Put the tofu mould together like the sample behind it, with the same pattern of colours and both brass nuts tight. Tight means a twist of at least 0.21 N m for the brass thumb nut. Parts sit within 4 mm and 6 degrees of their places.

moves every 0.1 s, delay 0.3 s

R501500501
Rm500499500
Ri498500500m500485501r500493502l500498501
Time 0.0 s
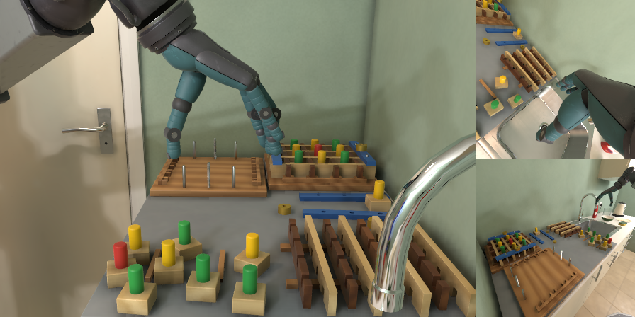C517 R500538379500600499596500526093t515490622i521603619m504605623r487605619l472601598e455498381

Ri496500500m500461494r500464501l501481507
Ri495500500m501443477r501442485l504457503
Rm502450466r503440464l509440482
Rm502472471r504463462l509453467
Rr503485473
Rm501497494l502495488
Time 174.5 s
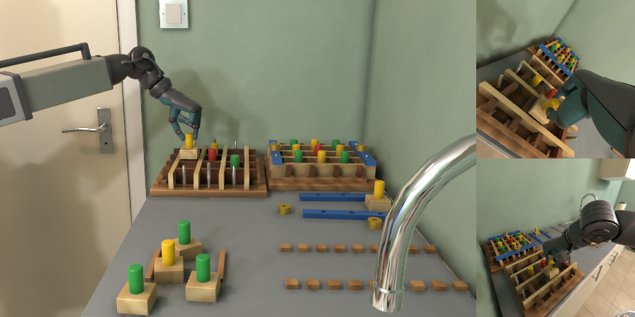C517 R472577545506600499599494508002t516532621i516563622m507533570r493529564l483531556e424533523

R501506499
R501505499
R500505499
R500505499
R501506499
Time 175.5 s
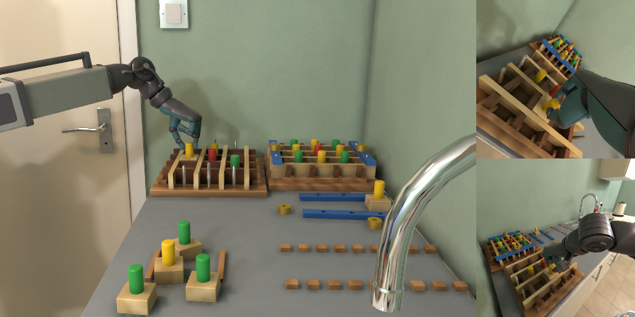C517 R472583545506600499599494508002t516532621i516563622m507533570r493529564l483531556e424538523

R501506500t501513496
R501505500
R500505499
hold
hold
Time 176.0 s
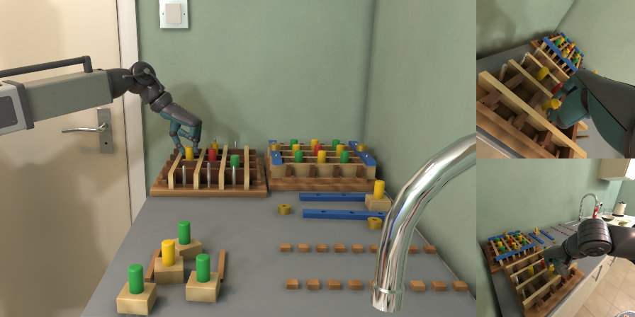C517 R472586545506600499599494508002t515531622i516563622m507533570r493529564l483531556e424541523

R501500499
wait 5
Rt501506498i501492498
R501499500t500501500i500499500r500500499
Rt500499500i500501500r500499500
R501497499r499500500
R500490499t500499500i500501500r500501500
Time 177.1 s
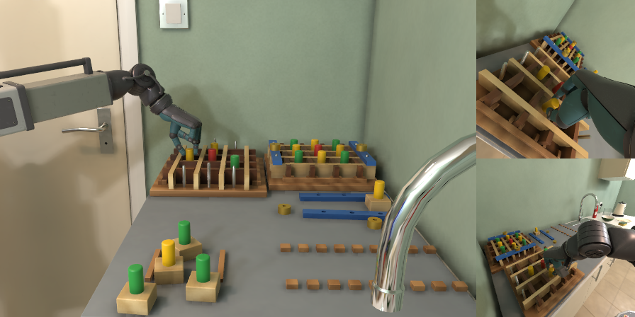C517 R472587545506600499599494508002t516532621i516564622m507533570r493529564l483531556e424541523

R500483496t500499500r500501500
R500483481500498500500t500496500i500504500r500500499
R500488463500497500500t500493500i500505500m500500506r499500503l500500502
R500494449500496500500m500501506r499501506l499500508
R500498444500495501500i499502500m500502508r499501506l499500507
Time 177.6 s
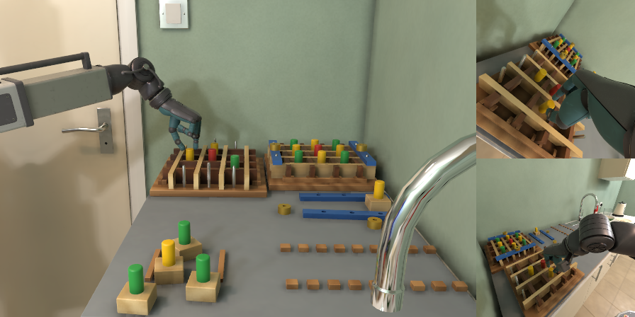C517 R472582544506600499599494509005t515530622i516566623m507533570r493529565l483531556e423538522

R500500442500495501500i499501500m500501505l500501509
R500500442499496501500m499500507r500501503
R499500442499496501500i500501500m499501506r500501503l500502505
R499500442500495501500m499502507r500501503l500502504
R500500442500495501500m500501503r500500502l500501502
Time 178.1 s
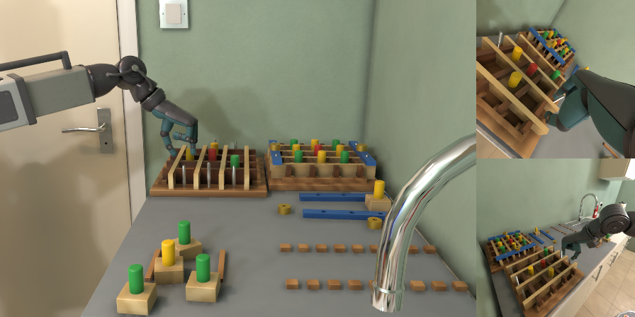C517 R472580518505600500598495517014t515524622i515571623m507534579r492530572l482531565e422536498

R500500442499495501500m500501502r500500502l500501502
R501500442499496500500m500501501
R502500443500496500500
R506500443500495501500
R510500443499495501500
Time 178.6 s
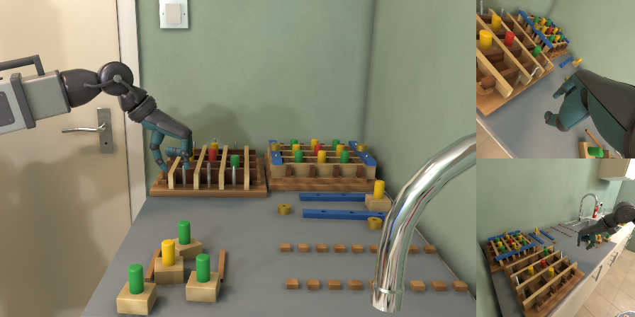C517 R471580491504600500597496524015t515523622i515572623m506535586r492531577l482532569e420536471

R512500443499496501500
R512500444499496501500
R510500444499495501500
R508500443499495501500
R505500443500496501500
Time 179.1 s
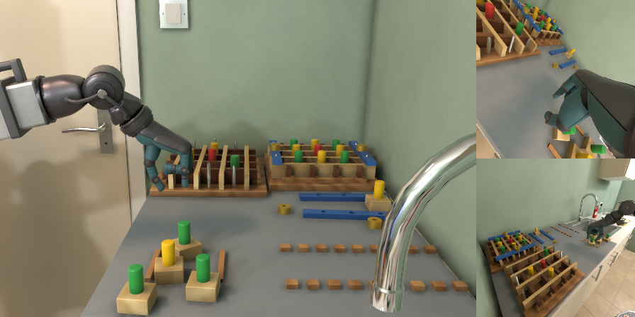C517 R473580461503600500595497532016t515523622i515572623m506536587r492531578l482533570e422536445

R502501443500496500500
R498501443499496500500
R495500443499496501500
R491500444499496501500
R488501446499495501500
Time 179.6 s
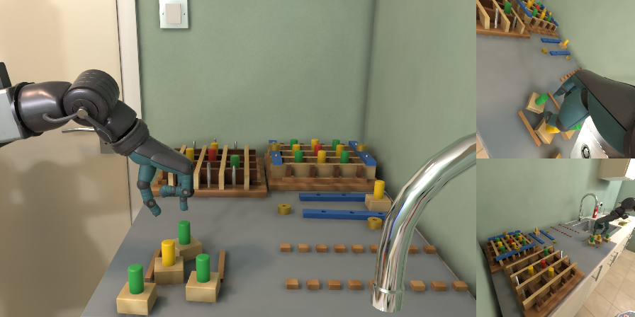C517 R476580431502600500591498540016t515523622i515572623m506536587r492531578l482533570e426535419

R485503454499496501500
R486506464499497501500
R491510479
R497512491
R500508499
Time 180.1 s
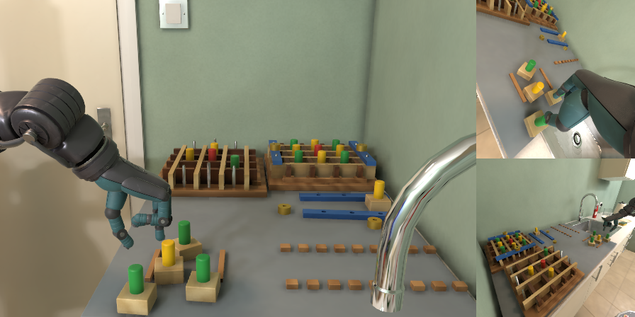C517 R469581402501600500588499548016t515523622i515572623m506536587r492531578l482533570e424535395

hold
hold
R501500500
hold
hold
R501500501
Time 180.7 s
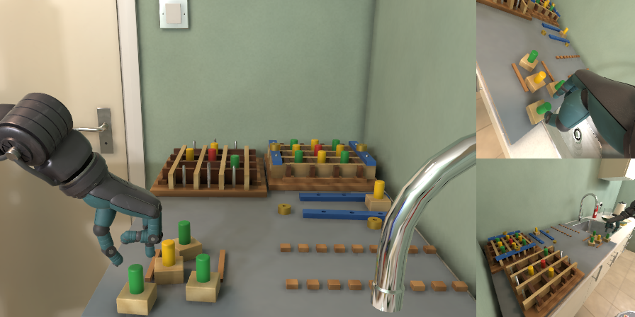C517 R467584398501600499587500549016t515523622i515572623m506536587r492531578l482533570e422538391

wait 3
R501506501500499500500
R501512501
R501516500
R501516500
R501512500
R501507500
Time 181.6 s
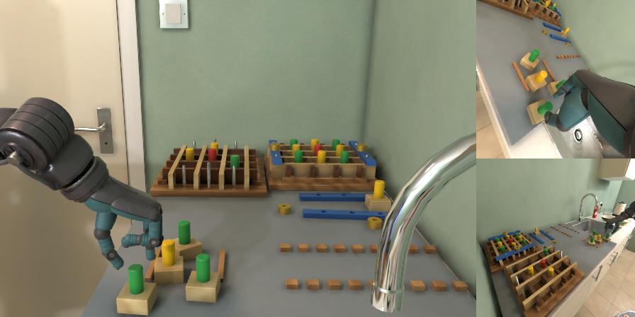C517 R467587398501600499587500549016t515523622i515572623m506536587r492531578l482533570e422540391

R501503500
hold
hold
hold
Rt500503500i500492499
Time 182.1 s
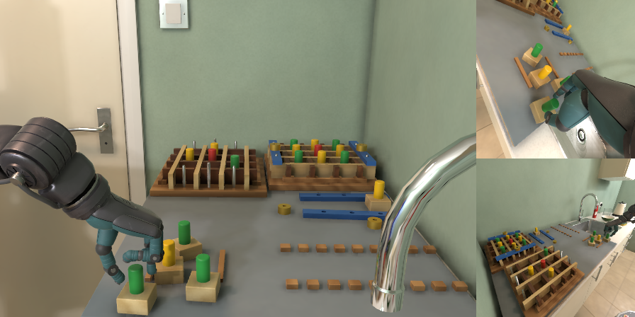C517 R467592398501600499587500549016t515523622i515572623m506536587r492531578l482533570e422545391

Rt500506500i501491499
Rt500509500i501491499
Rt500510500i501492499
Rt500500499i500502500
Rt500504498i500496499m500499498r500499498l501499499
Rt501510496i501490498m500498496r500499496l501499496
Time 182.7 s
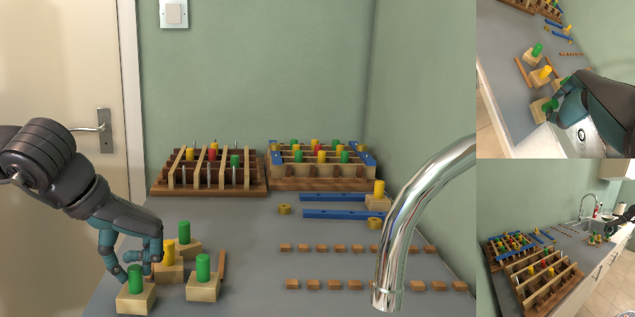C517 R467592398501600499587500549007t515529622i516564622m506536587r492531578l482533570e422545391

Rt501512496i501488497m500498496r500499496l502499496
Rt501514496i502487497m501498496r500499496l502500496
Rt501515496i502486496m501498496r500499496l502500496
R501497501m500499496r500499496l501499496
R501493501m500499496r500499496l501499496
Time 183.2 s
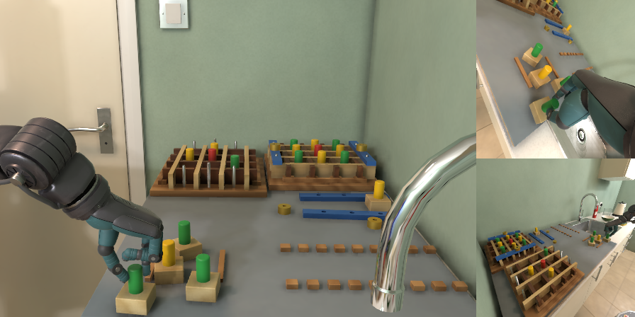C517 R467592398501600499587500549003t515531621i516562622m506534583r492530574l483531566e422545391

R501484500m500499496r500499496l500499496
R501472500m500499496r500499496
R503462507m500499496r500499496l500500498
R506458519t502514495m500499496r500500496l500501498
R509464534501499500500
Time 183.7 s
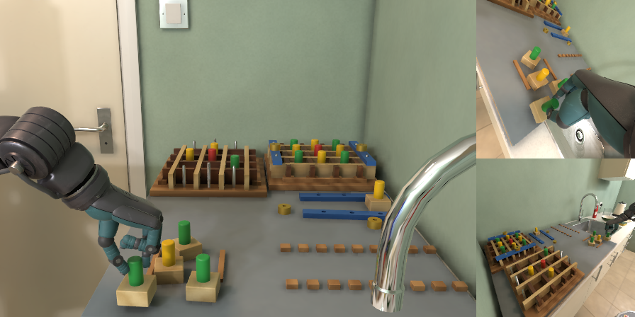C517 R467587398501600499587500549002t515531622i516563622m507532577r492529569l483530559e422542391

R511476546m500500497r500500497
R509487553500499500500
R507493556500499500500
R503497557500498500500m500501498r500501498
R500499557
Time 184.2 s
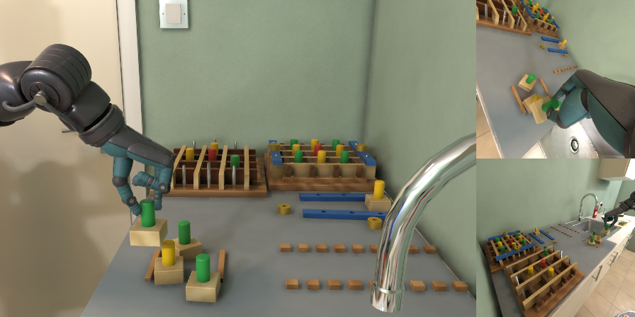C517 R471570413501600499587500550001t515531622i516563622m507532572r492528565l483531557e425527401

R498500557501499500500
R496500557501499500500
R495501556501498500500
R495501556
R497500556501499500500
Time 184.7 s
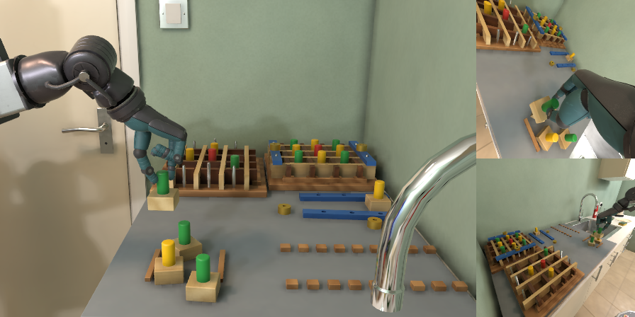C517 R472569443501600499585500552002t515531622i516563622m507533570r492529564l483531556e426526424

R499500557501499500500
R502500557501498500500
R503500556
R503500556500499500500
R502500556500499500500
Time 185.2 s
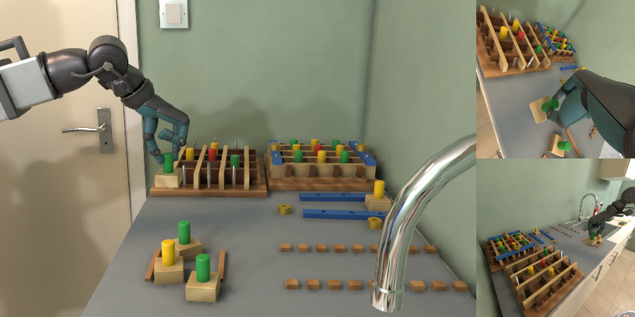C517 R470569473501600499584500554002t515531622i516563622m507533570r492529564l483531556e424526448

R502500556501498500500
R502500556
R503500556501499499500
R503501557500499499500
R502504551500499500500
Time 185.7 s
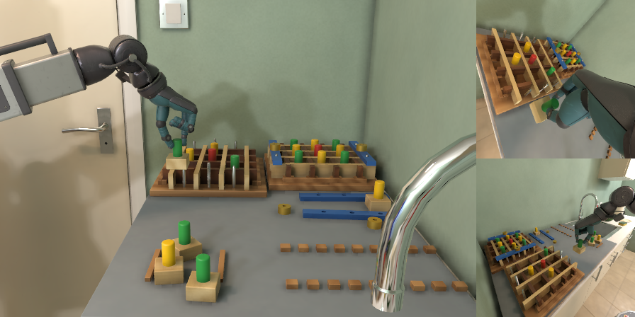C517 R471569502501600499583500556002t515531622i516563622m507533570r492529564l483531556e427525472

R502510542501499500500
R502513527
R501514513501499500500
R501511503
hold
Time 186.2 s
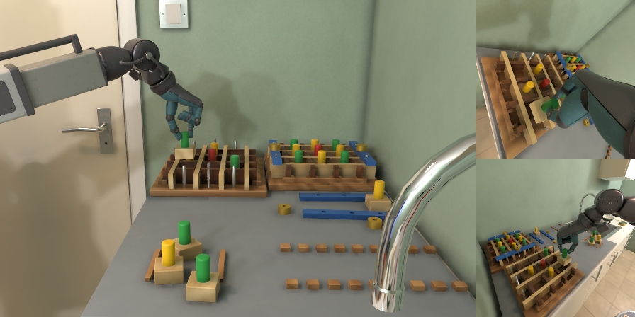C517 R472572528501600498582500557002t515531622i516563622m507533570r492529564l483531556e430526496

hold
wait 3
R501499498
hold
hold
hold
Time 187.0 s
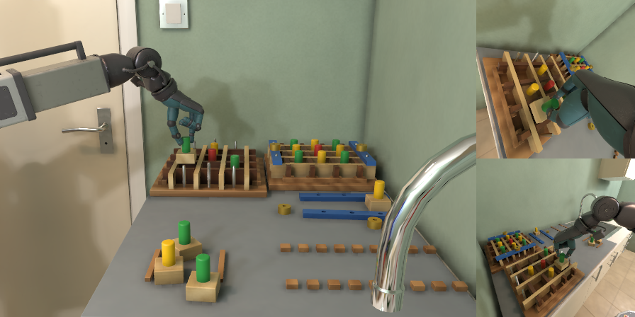C517 R472575530501600499582499558002t515531622i516563622m507533570r492529564l483531556e430530498

R501501499499500500500
R502503499498501501500
R502505499498501501500
R502505499
R501506499
R501506499
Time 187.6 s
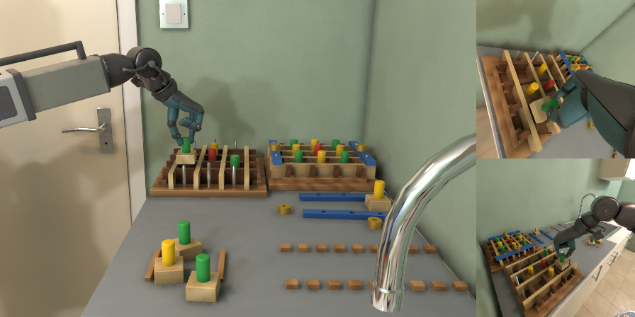C517 R472576530501600498582501557002t515531622i516563622m507533570r492529564l483531556e431530499

R501506499
R501505499
R501505499
R501505499
R501506499
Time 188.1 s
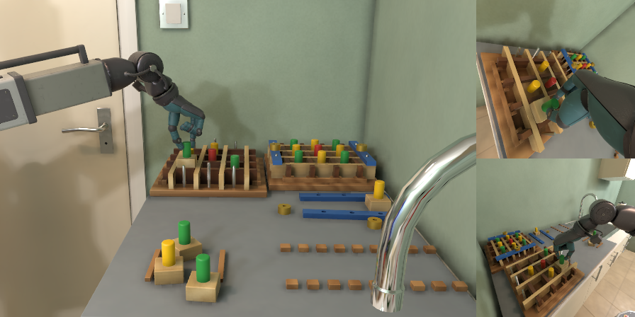C517 R473579530501600497582501557002t515531622i516563622m507533570r492529564l483531556e431533499

R501506499
R501506499
R501506499
R500506499
R500505499
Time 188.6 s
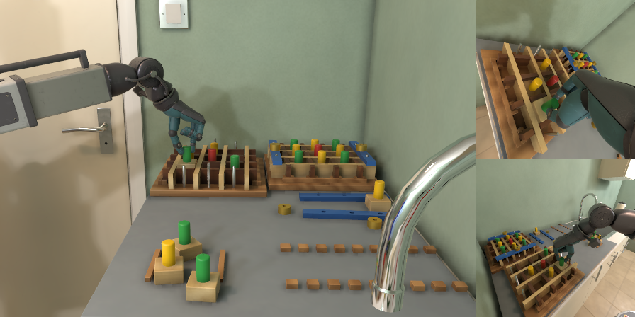C517 R473581530501600497582501557002t515531622i516563622m507533570r492529564l483531556e431535499

R501505499
R501505499
R501506499
R501506500
R501505499
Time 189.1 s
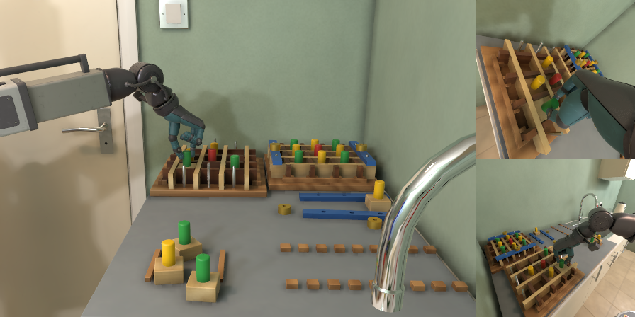C517 R473585530501600497582501557002t515531622i516563622m507533570r492529564l483531556e431538499

hold
hold
Rt501513496i502487497
Rt501506498i501494499
R501499499t500499500i500499500r500500499
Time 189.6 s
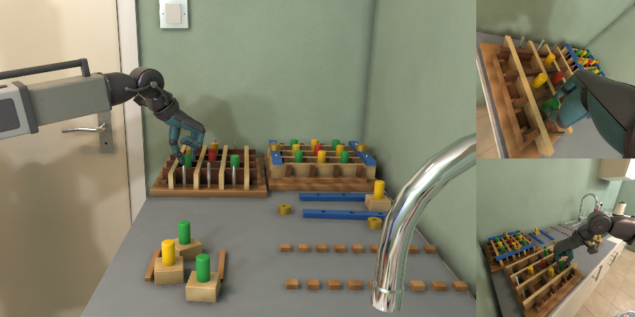C517 R473587530501600497582501557002t515531622i516563622m507533570r492529564l483531556e431540499

R501497500i500501500r500499500
R501491500t500499500r499500500
R501483497i500501500r500501500
R501479482500501500500t500498500i500502500r500501500
R502480466t500496500i500504500m500500501
R503488452500501500500t500494500i500505500m500502505r499500506l499501504
R504495445500501500500i499504500m500501510r499501506l500500506
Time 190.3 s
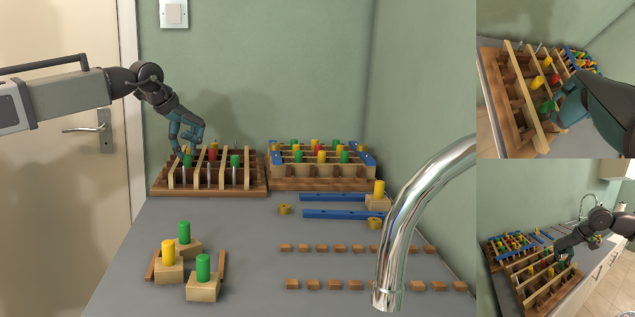C517 R473582529501600497582501557004t515529622i516565623m507533570r492529564l483531557e431537499

R503500442500502501500i499503500m499502512l500500510
R503500442m499501507r500502508l500500506
R504500442500501500500i500502500m500502505l500501504
R504500442500501500500m500501503l500501505
R503500442500502500500m500501503r499500502
